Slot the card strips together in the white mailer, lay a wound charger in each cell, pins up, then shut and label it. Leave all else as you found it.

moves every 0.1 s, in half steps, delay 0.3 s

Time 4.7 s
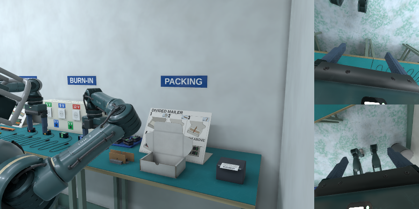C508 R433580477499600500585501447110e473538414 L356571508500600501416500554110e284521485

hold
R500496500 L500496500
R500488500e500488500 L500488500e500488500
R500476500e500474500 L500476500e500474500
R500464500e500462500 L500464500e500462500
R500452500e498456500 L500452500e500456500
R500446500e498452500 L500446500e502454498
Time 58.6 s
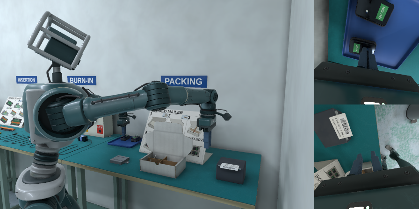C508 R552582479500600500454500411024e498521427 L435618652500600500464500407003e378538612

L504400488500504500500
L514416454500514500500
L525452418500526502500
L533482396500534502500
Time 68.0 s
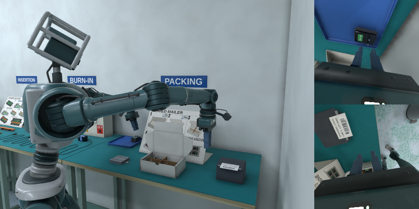C508 R552582479500600500454500411024e498521427 L459606647527595485549500587022e386537611

L500500498
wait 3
L502514502500498500500
L502530502500496500500
L502540502
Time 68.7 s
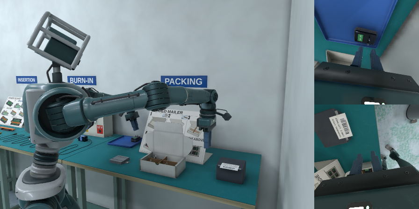C508 R552582479500600500454500411024e498521427 L459606647527595485549500587022e386537611

L502542500500498500500
L502536500
L500530500
L500518500
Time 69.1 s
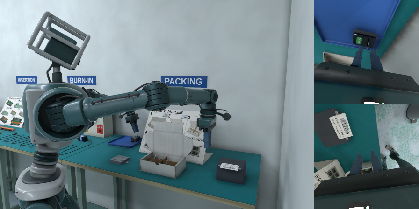C508 R552582479500600500454500411024e498521427 L459612647527595485547500588022e388540611

hold
hold
L500500500500500500478
hold
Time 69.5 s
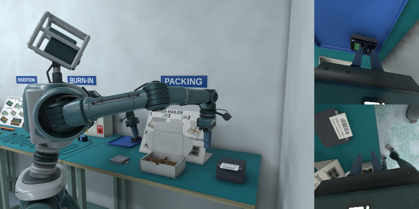C508 R552582479500600500454500411024e498521427 L460617647527595486547500588022e389541611

hold
hold
hold
hold
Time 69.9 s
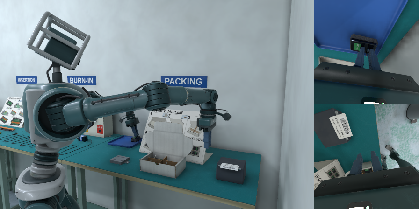C508 R552582479500600500454500411024e498521427 L460617647527595486547500588005e389541611

L500480500
L500454500
L500420498500502500500
L500402490502508500500
